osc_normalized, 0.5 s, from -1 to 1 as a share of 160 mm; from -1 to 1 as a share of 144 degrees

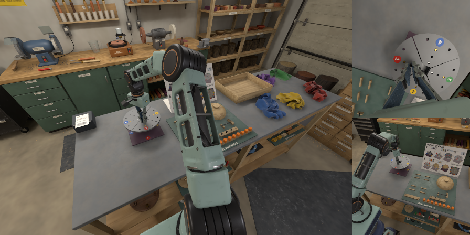R 623 15 136, 1 0 -100, 79 61 0, 8. Base. Camera -5 99 716, 66 -31 -68, -43 -90 0

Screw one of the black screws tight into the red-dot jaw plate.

[0.000, 0.004, -0.002, 0.001, 0.000, -0.429, 1.00, 0.000, 0.000, 0.000]
